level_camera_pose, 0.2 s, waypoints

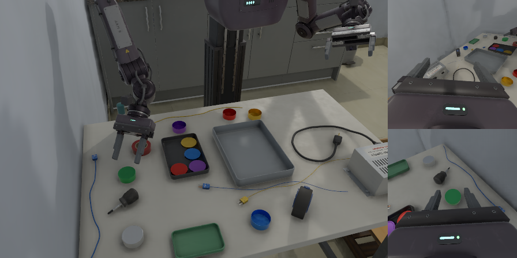R -199 620 650, -21 57 -79, -97 0 25, 57. L 477 420 904, -39 22 -89, -85 30 44, 110. Base. Camera 686, 0 62 78, 100 1 0
R450655413479557421403500525057 L619605476461522411415530544110 B500500500

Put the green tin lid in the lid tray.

R450663410479557421403500525074 L619605476461522410415530544110 B501500500
